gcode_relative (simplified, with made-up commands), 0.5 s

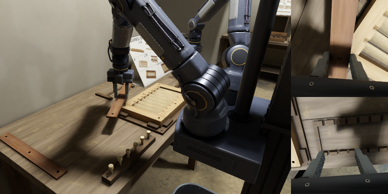R 325 -377 964, 0 0 -100, 0 -100 0, 60. L 467 92 908, 0 0 -100, -90 -44 0, 39. Base. Camera -97 773 1338, 48 -76 -44, -84 -55 2

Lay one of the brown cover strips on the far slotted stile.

T1 G91 G1 X-0.1 Y-0.9 Z0.4
T2 G91 G1 X-16.6 Y-96.1 Z-3.0 A0.0 B0.1 C-20.1 S26.7
